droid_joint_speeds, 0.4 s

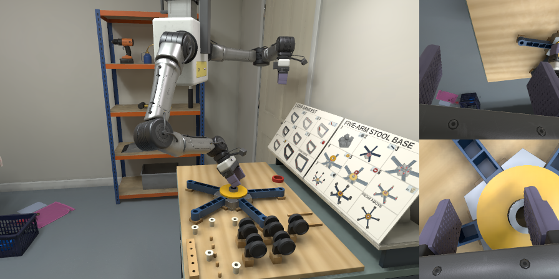R joints -4 44 -58 115 -20 -66 -96, 303 -232 921, 61 -11 -79, -17 -99 0, 69. L joints 83 36 -77 112 89 -100 75, 470 130 1311, 0 0 -100, 0 -100 0, 94. Torso joints 599. Base. Camera 383 -1243 1406, -19 94 -29, 98 20 1

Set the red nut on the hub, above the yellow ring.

[0.09, 0.01, -0.03, 0.09, 0.10, -0.05, -0.14, 0.26, 0.00, 0.00, 0.00, 0.00, 0.00, 0.00, -0.01, 0.00, 0.000, 0.000, 0.000, 0.000]
